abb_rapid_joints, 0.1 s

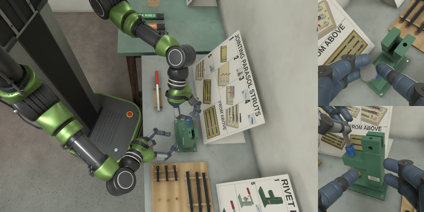R joints 24 -6 78 68 -101 -8, 475 -160 171, 69 62 -37, 66 -75 0, 32, tips 0 -25 145, 12 24 147, -12 24 147. L joints -26 2 94 35 -72 61, 527 -49 199, 59 -18 -79, -55 -80 -23, 12, tips 0 15 145, 12 -9 145, -12 -19 147. Torso joints 770. Base. Camera 469 -383 927, -9 41 -91, 96 29 4
T_ROB_R: MoveAbsJ [24.4,-6.0,78.2,68.3,-101.3,-8.1], vmax, fine, tool0;
T_ROB_R: g_MoveTo 31.7;
T_ROB_R: Set_thumb [0.0,-24.8,145.2];
T_ROB_R: Set_index [11.5,24.0,146.6];
T_ROB_R: Set_middle [-11.5,24.0,146.6];
T_ROB_L: MoveAbsJ [-26.1,1.7,93.6,34.7,-72.4,60.7], vmax, fine, tool0;
T_ROB_L: g_MoveTo 12.0;
T_ROB_L: Set_thumb [0.0,14.9,144.6];
T_ROB_L: Set_index [11.5,-9.1,144.7];
T_ROB_L: Set_middle [-11.5,-19.3,146.5];
Set_torso [770.0];
Set_base [0.0,0.0,0.0];

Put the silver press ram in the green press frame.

T_ROB_R: g_MoveTo 31.5;
T_ROB_R: Set_thumb [0.0,-24.6,145.4];
T_ROB_R: Set_index [11.5,24.3,146.2];
T_ROB_R: Set_middle [-11.5,24.3,146.2];
T_ROB_L: MoveAbsJ [-26.1,1.9,89.2,35.6,-68.9,58.2], vmax, fine, tool0;
T_ROB_L: g_MoveTo 0.0;
T_ROB_L: Set_thumb [0.0,9.9,143.5];
T_ROB_L: Set_index [11.5,-9.0,144.7];
T_ROB_L: Set_middle [-11.5,-8.3,142.5];
